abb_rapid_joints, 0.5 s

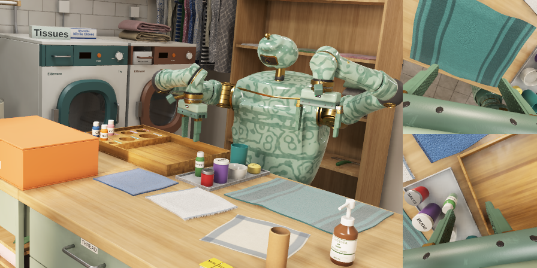R joints 115 31 -85 92 -123 125 -141, 534 -141 136, 0 0 -100, -36 -93 0, 56. L joints 138 49 -101 89 162 -134 89, 516 297 234, 1 1 -100, -4 -100 -1, 110. Torso joints 228. Base. Camera 2022 754 545, -85 -48 -22, -51 86 8
T_ROB_R: MoveAbsJ [115.0,31.0,-85.4,91.7,-123.1,125.2,-140.9], vmax, fine, tool0;
T_ROB_R: g_MoveTo 56.4;
T_ROB_L: MoveAbsJ [137.9,48.6,-100.7,89.0,161.9,-134.2,88.8], vmax, fine, tool0;
T_ROB_L: g_MoveTo 110.0;
Set_torso [228.4];
Set_base [0.0,0.0,0.0];

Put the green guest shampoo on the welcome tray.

T_ROB_R: MoveAbsJ [114.1,21.9,-85.4,84.3,-123.6,123.5,-146.5], vmax, fine, tool0;
T_ROB_L: MoveAbsJ [138.0,48.6,-100.7,89.0,162.1,-134.3,88.9], vmax, fine, tool0;
Set_base [0.1,0.0,0.0];
